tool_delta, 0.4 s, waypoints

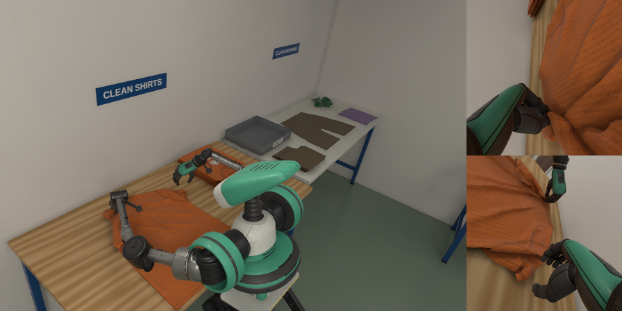R -147 1085 1483, -13 97 21, -91 -3 -42, 47, tips 15 16 125, 21 78 126, 3 78 125, -13 78 122, -27 80 109. L -441 1128 1259, -42 90 6, -15 0 -99, 0, tips 15 -39 125, 22 -51 126, 4 -50 127, -12 -47 122, -27 -49 110. Base. Camera 1964, 6 51 86, 99 -11 0

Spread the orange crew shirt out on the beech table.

R514495533494504494501t500500500i500500500m499499500r500500500l500500500 L500500500501500501500t504466483i498520491m501511494r500500500l500500500 B500500500
